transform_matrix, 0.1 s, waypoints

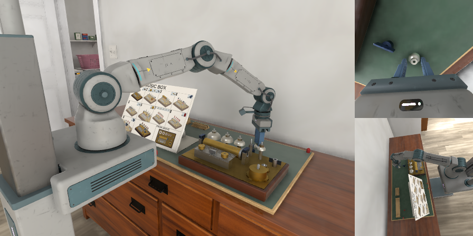R 687 -265 38, 0 0 -100, 78 63 0, 38. Base. Camera -273 -589 462, 72 62 -31, 65 -76 0
matrix: -0.630 0.777 0.004 0.687 0.777 0.630 -0.002 -0.265 -0.004 0.002 -1.000 0.038; gripper: 0.038
base: 0.000 0.000 0.000

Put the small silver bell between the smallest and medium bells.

matrix: -0.630 0.777 0.004 0.687 0.777 0.630 -0.002 -0.266 -0.005 0.002 -1.000 0.038; gripper: 0.000
base: 0.000 0.000 -0.001
